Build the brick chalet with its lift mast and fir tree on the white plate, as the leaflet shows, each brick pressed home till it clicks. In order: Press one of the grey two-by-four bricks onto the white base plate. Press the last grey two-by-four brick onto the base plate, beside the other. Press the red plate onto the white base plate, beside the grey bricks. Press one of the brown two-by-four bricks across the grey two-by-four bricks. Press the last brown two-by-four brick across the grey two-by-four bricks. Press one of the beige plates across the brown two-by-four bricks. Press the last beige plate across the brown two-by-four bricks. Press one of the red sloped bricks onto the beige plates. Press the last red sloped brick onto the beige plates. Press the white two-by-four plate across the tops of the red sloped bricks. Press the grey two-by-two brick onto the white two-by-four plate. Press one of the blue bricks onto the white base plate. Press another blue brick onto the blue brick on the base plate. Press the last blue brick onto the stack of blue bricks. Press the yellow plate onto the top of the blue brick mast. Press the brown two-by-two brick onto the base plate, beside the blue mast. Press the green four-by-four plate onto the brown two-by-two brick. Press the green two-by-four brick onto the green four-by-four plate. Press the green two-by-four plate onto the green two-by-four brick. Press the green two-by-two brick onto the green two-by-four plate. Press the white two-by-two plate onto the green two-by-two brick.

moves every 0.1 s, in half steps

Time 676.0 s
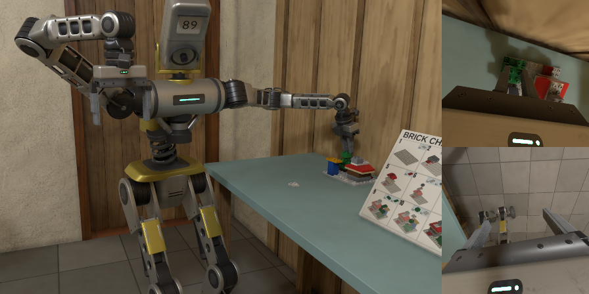C513 R443540486500600500416500445110e381492523 L635601664525596512543500410024e556550687

L500510500
L500506500
L500508500e498506501
L500518500e501512497
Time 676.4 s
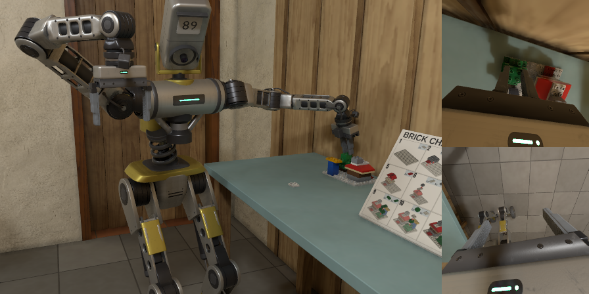C513 R443541486500600500416500445110e381492523 L635603664525596512543500410024e556550687

L500526500e501510497
L500530500e498502501
L498528501
L498530501
